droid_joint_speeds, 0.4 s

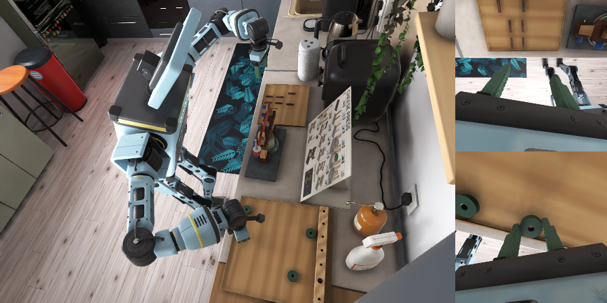R joints 119 80 -109 115 -93 81 10, 397 -432 941, 0 -1 -100, 42 -91 0, 37. L joints 130 52 -86 105 107 -105 -144, 453 268 1155, 0 0 -100, -33 -94 0, 70. Torso joints 458. Base. Camera 570 -783 2028, -21 55 -81, 98 12 -17

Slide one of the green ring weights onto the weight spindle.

[0.33, -0.13, 0.23, 0.07, 0.32, 0.45, 0.08, 0.76, -0.01, 0.00, 0.00, 0.00, 0.00, 0.00, 0.00, 0.37, 0.001, 0.000, 0.000, 0.000]
